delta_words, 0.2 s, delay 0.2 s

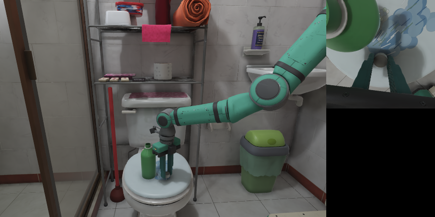R 18 540 750, 0 100 1, 76 0 65, 30. Camera 572, 0 29 96, 100 0 0

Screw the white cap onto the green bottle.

R left 6 up 87 away 1 ccw 1 close 30
